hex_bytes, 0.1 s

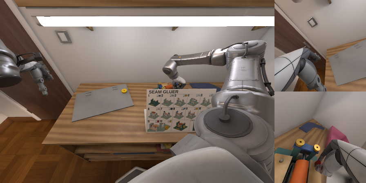R 325 538 573, 0 100 0, 100 0 -7, 3, tips 16 37 134, 17 65 135, 7 48 68, -11 46 60. L -422 292 342, 0 100 0, 50 0 -86, 104, tips 9 10 133, 25 -112 135, 6 -113 135, -11 -113 131. Base. Head -30 44. Camera 653, 0 70 71, 100 0 0

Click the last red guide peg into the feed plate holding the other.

7F87F87F9800800800FFF80080C7F4800800800800800800800800800800800800800800800000800800800800800800800800800800800800800800800800800
